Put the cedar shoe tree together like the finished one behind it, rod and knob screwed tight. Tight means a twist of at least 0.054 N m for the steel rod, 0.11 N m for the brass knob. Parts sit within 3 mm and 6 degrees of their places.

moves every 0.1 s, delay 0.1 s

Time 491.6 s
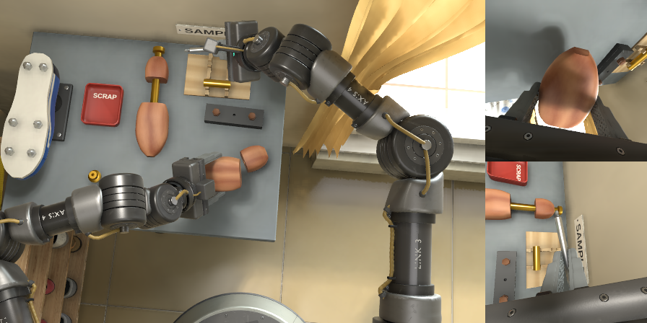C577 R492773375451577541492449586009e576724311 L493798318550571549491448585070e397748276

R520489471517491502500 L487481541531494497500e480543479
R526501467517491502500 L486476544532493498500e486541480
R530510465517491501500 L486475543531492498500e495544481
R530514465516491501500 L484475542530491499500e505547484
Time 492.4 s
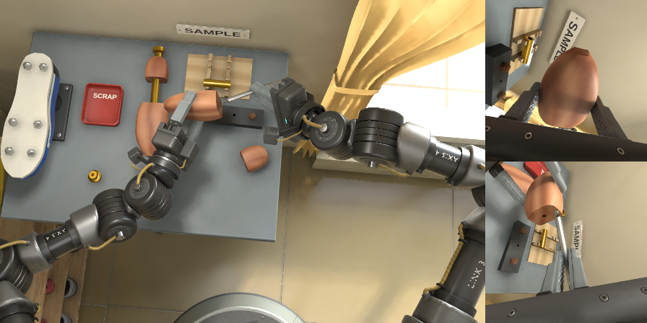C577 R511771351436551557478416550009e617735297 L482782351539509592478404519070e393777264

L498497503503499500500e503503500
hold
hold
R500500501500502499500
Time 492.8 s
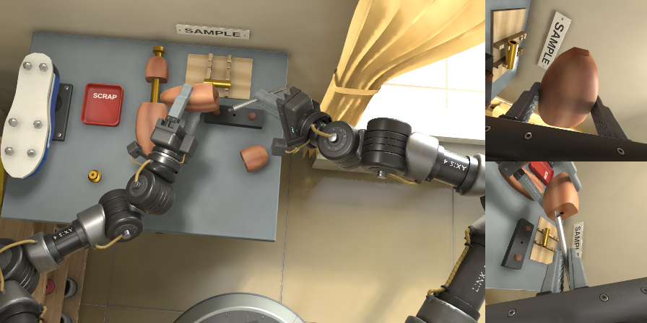C577 R513772349435549557477415546009e620737295 L481780353536503593478403511070e395779264

R500501502501504498500
R499502504502507496500
R498502505503510495500
R499502507503513493500
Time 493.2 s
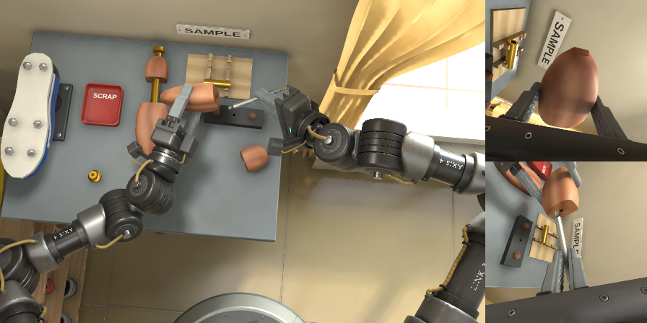C577 R513773350439550562477415547009e618736297 L481780353536503593478403511070e395779264

R498502507504514492500
R496502506504513493500
R494502504503510495500
R493502503502507497500
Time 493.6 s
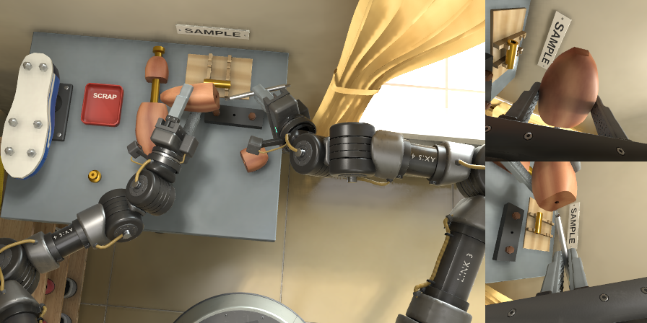C577 R512773353454552572477414546009e606731303 L481780353536503593478403511070e395779264

R491502501501504498500
R491502499
R491502499
R492501499
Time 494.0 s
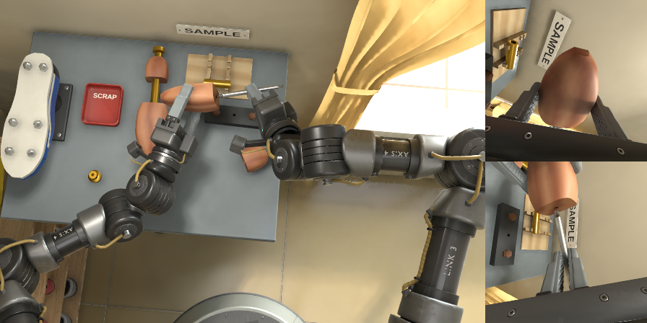C577 R509774354463552577477414546009e596728307 L481780353536503593478403511070e395779264

R493501499
R495501499
hold
R497500499498500500500
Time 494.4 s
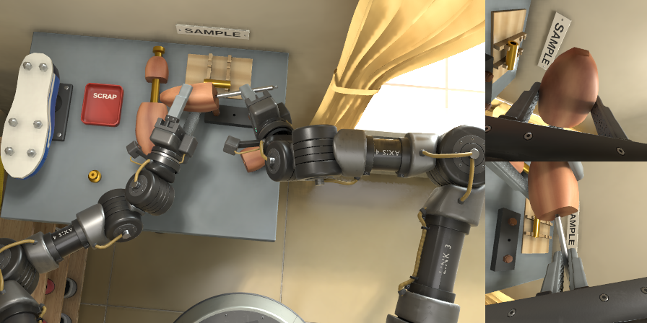C577 R506775353463552578477414546009e593728308 L480780353536503593478403511070e394779264

R498500499496500500500
R498500499492501499500
R498501499488502499500
R498501499485503499500
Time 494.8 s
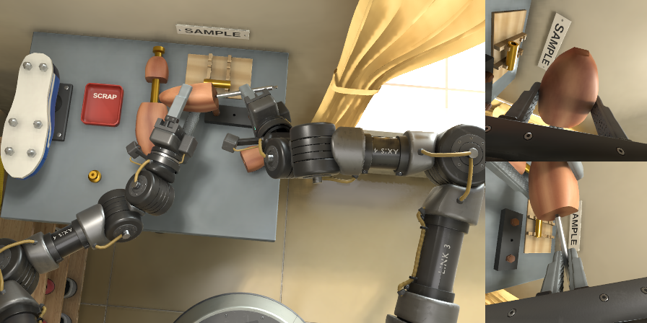C577 R506775353465556575477417551009e592726308 L480780353536503593478403511070e394779264

R498501499484503499500
R499501498483504499500
R499501498483504499500e488484500
R499501498483504499500e487481499
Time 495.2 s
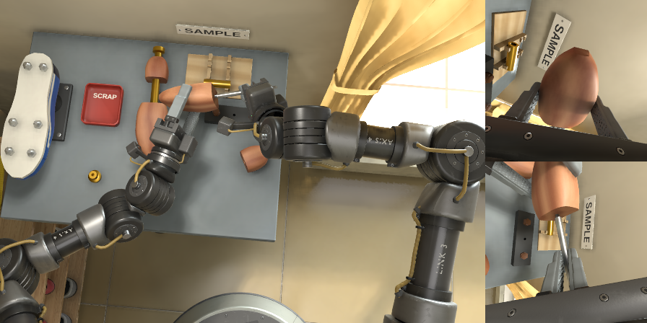C577 R506775353470572562478432570009e587721308 L480780353536503593478403511070e395779264

R499501498482503499500e486478498
R499501498482503499500e485480498
R499500499483503499500
R498500498485503499500e484488499
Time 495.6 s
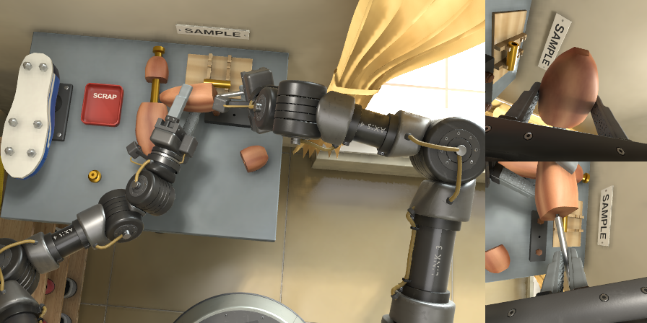C577 R506776353474586543481452585009e582713307 L480780353536503593478403511070e395779264

R498500498487503499500e484486498
R498500499490502500500
R498500499494501500500e492492498
hold
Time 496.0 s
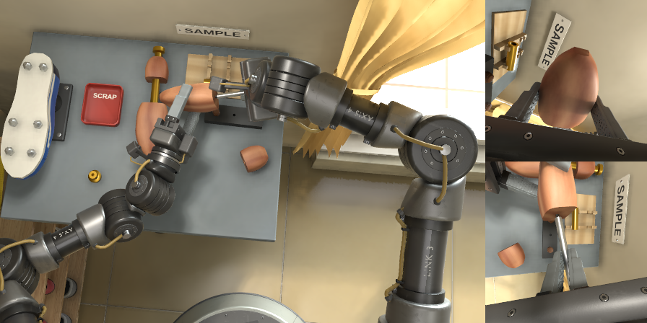C577 R506776353477594527484469594009e576708307 L480780353536503593478403511070e395779264

R499500499
hold
hold
R499500500499500500518
hold
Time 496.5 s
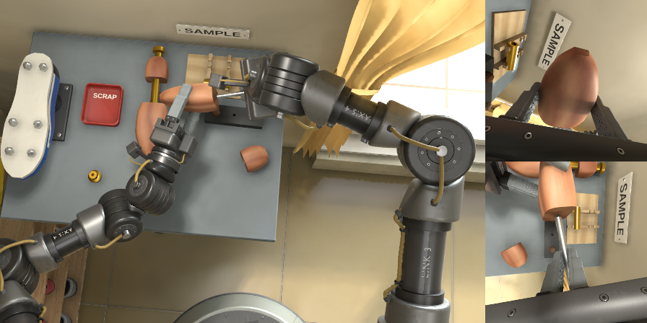C577 R506776353478594525485471594009e575706306 L480780353536503593478403512070e394779264

hold
hold
R500500499
hold
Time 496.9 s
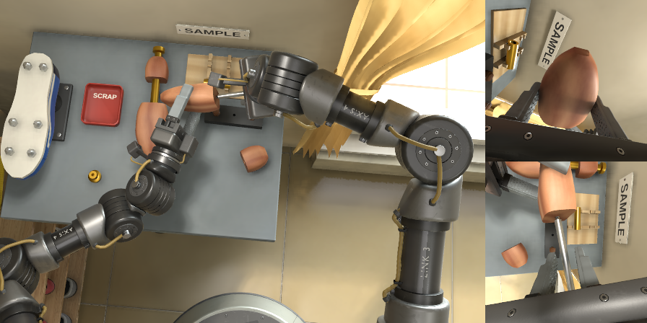C577 R506776353478594525485472595027e575706306 L481780353536503593478403511070e395779264

R500500499500499502500 L499499500
R500499500500499504500
R500499499499499509500 L498499500500502499500
R499499497498498515500 L498499500500503499500
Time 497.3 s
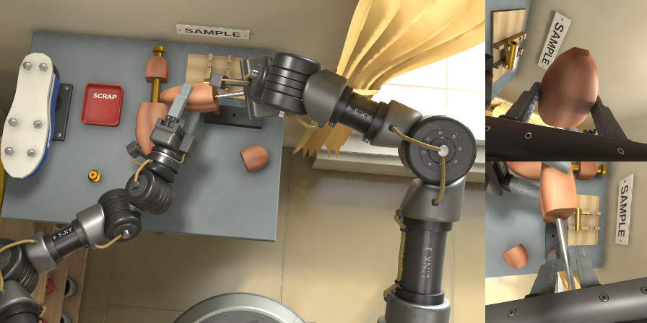C577 R506776352475594524485471595027e577707307 L480780353536503593478403511070e394779264

R499499496498498520500 L496499500500504500500
R498498496497497523500 L497499499500504500500
R498498496497497525500 L496498499500504500500
R497498496498496526500 L495498500500504500500
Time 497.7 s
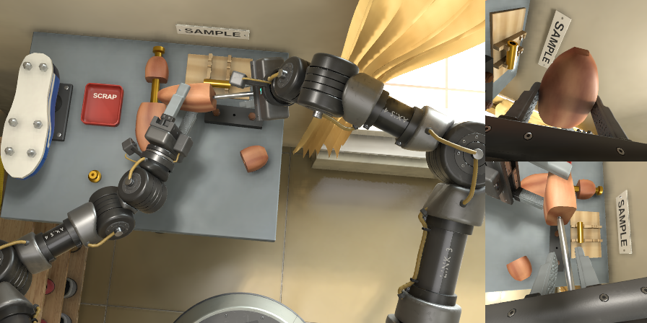C577 R505775351451585520489471595027e592716306 L479780353541503591479403513070e391777263

R498497495499496526500 L495498500501505500500
R498497495499497526500 L495498500500505499500
R498497495499497526500 L495499499500504499500
R498497495499497526500 L496498499500504500500
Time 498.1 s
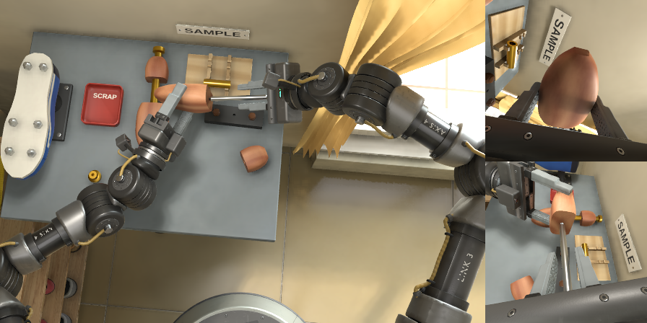C577 R504774349423562515495471596027e609732302 L477779353547503588480403514070e387775262

R499497495500497525500 L496499500500504500500
R499497495500497523500 L496498500500504499500
R499497496500497518500 L497499500500503499500
R499498497501498512500 L498499500500502500500
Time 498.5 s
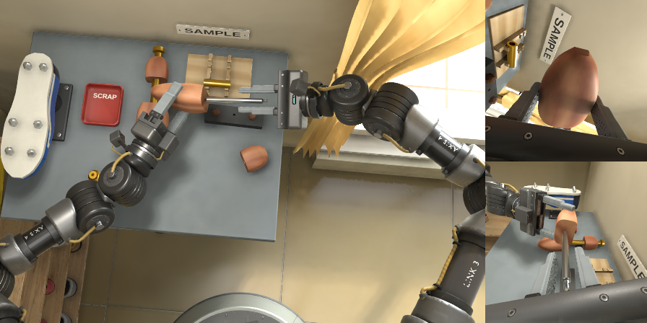C577 R504773348407536512501471596027e617748297 L476779353551503586480403515070e385773260

R499499498508497506500
R499500499521495501500
R500500500523495499500
R500500500514497499500
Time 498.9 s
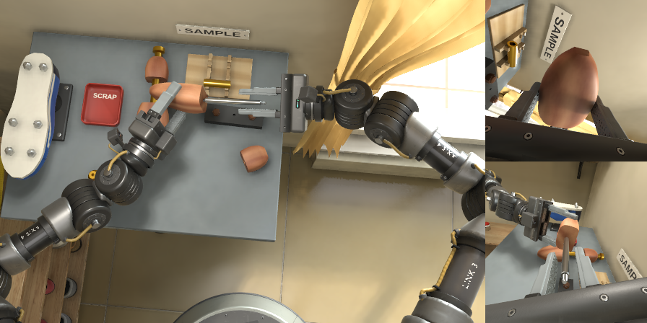C577 R504773347403521509500459591027e618753295 L475779353554503584481403516070e384772260

hold
hold
R501500499500501500492
R502499498500501499473
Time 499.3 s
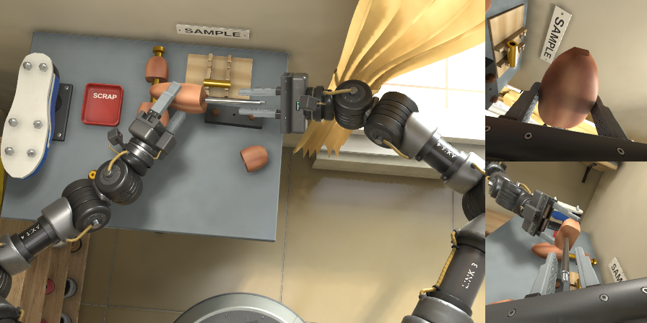C577 R504773347403520509497448585027e618753295 L475779353554503584481403516070e384772260

hold
R500499499500500500500
hold
R500500499496501500500 L499499500
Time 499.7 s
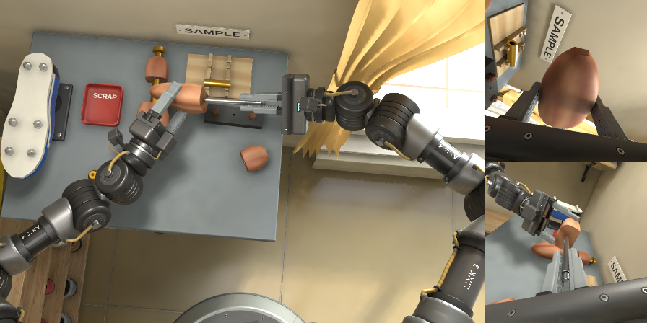C577 R504772347403521510498448585009e619753295 L475779353554503584480403516070e384772260

R500500499477505502500e500500500
R500500499457509505500
R500500500447511506500
R501500500444512506500
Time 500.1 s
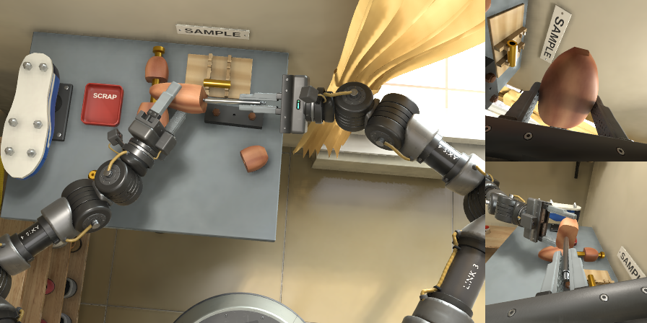C577 R504772346403521511506477597009e619753295 L475779353554503584481403516070e384772260

R501500500444512506500
R501500499444512507500
R500500499444512507500
R500500499443511506500e498507499
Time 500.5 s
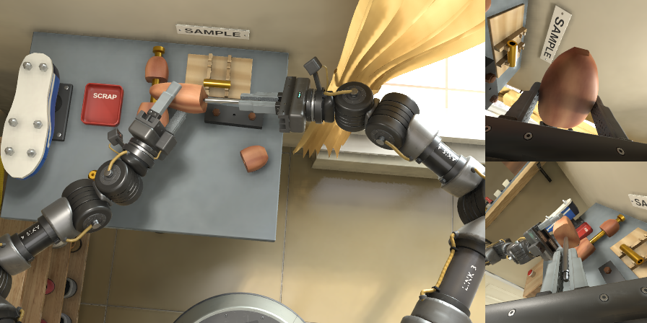C577 R504772347403520511521554581009e618758294 L475779353554503584481403516070e384772260

R500500499444511506500
R500500499444511506500
R501500499443511507500
R501500499443511507500
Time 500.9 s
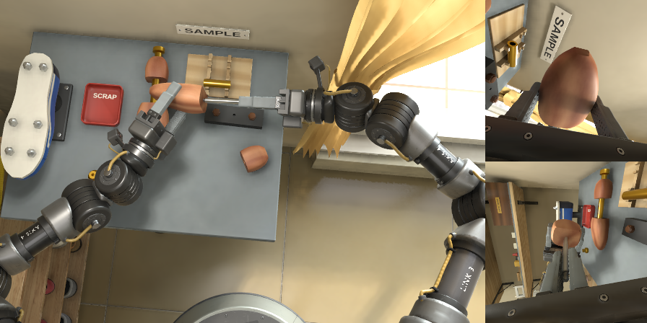C577 R504772347403521511522597513009e617762293 L475779353554503584481403516070e384772260

R501500499443511506500
R500500499443511506500e496506500
R500500499443512507500
R500500499444512506500
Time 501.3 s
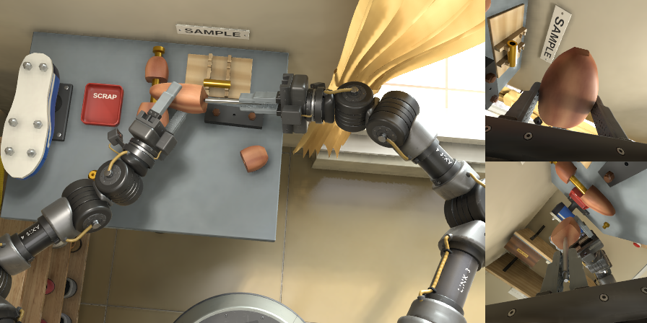C577 R504773347403521511509575434009e615767293 L475779353554503584481403516070e384772260

R501500499443511506500
R501500500444511507500
R500500499444512507500
R500500499443512506500 L499499500
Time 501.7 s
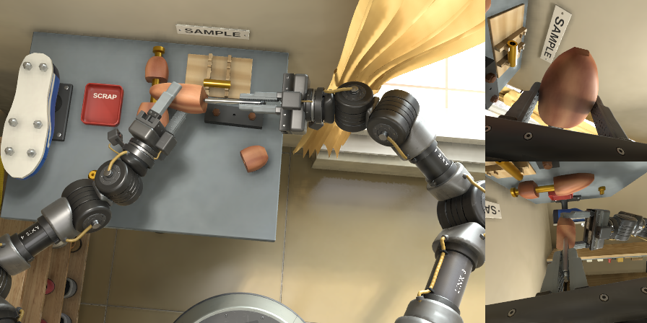C577 R504773347403521511490504401009e613771293 L475779353554503584481403516070e384772260

R500500499443511506500e495507500
R501500500444511507500
R501500500444512507500
R501499499447511506500
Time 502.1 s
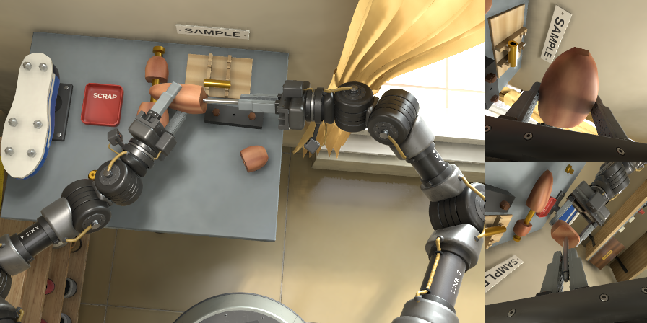C577 R504773347403520511478430432009e610775292 L475779353554503584481403516070e384772260

R501499499466507504500
hold
R501500499498500500500
hold
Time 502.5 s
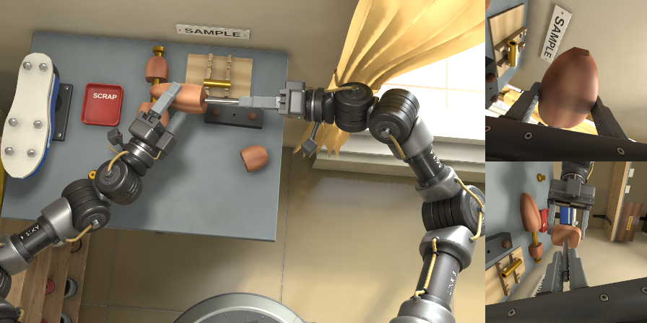C577 R504773347403520511478405478009e608778292 L475779353554503584481403516070e384772260

R501500499500499499510
hold
hold
R500499500501500500500
R499499500505499500500
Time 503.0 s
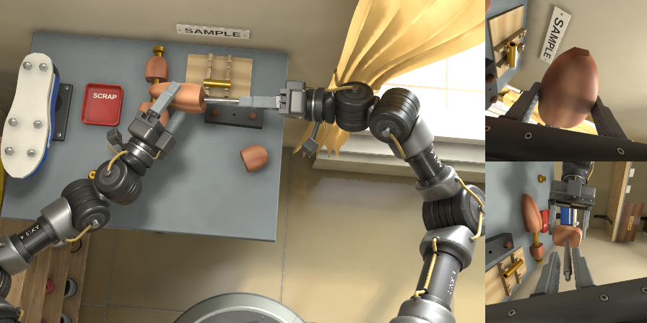C577 R504773346403521510477405478019e608778292 L475779353554503584481403516070e384772260

R499499499523495498500
R500499499543491495500
R500499500554488493500
R500500500557488493500
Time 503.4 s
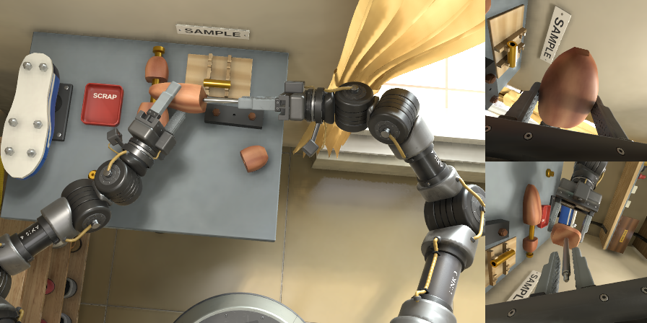C577 R504773346403520511477417449019e609776292 L475779353554503584481403516070e384772260

R500500500557488493500e509487500
R500500499557488493500
R501499500556488494500
R500500499556488494500
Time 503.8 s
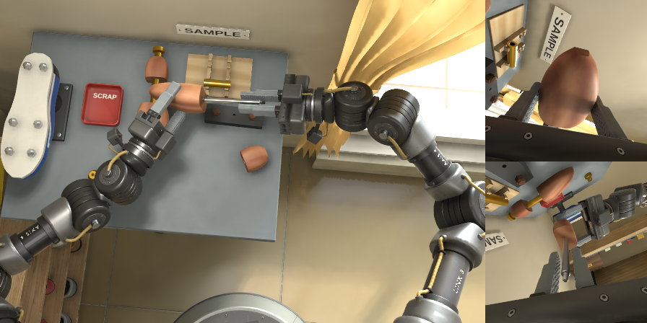C577 R504772347403521511486484402019e613771293 L475779353554503584481403516070e384772260

R500500500557488493500
R500500500557488493500
R500499500556488493500
R500499499556488493500
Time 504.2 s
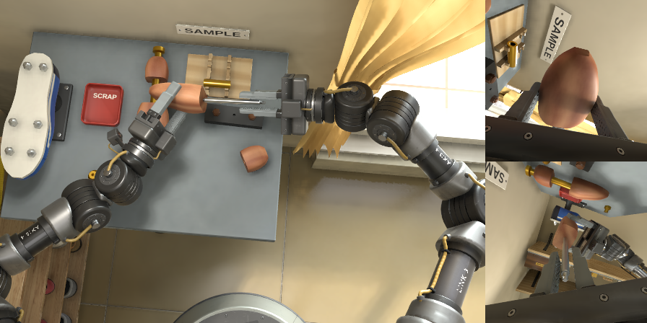C577 R504773347403521510505561421019e615767293 L475779353554503584481403516070e384772260

R500500499556488494500e506487501
R500500500557488494500
R500499500556488493500
R500499500556488493500
